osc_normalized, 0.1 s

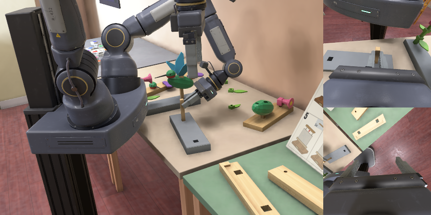R 405 -331 400, 0 0 -100, 0 -100 0, 110. L 302 159 97, -81 -31 -49, -35 94 0, 12. Base. Camera 490 -1111 633, -20 90 -39, 98 17 -10

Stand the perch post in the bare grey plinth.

[0.000, 0.000, 0.000, 0.000, 0.000, 0.000, -1.00, -0.001, 0.002, -0.011, 0.003, -0.007, 0.000, 1.00, 0.000, 0.000, 0.000]
